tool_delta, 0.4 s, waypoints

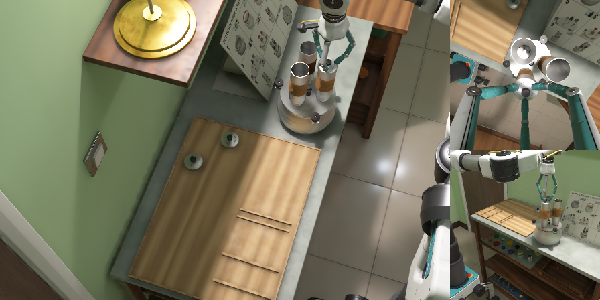R 226 1444 1043, 4 100 1, 39 -2 92, 30, tips 0 -21 199, 19 11 199, -19 11 200. Base. Camera 1747, -4 88 47, 100 4 0

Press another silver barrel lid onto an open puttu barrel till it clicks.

R510493458500501500501t500499500i501500500m500500500 B500500500
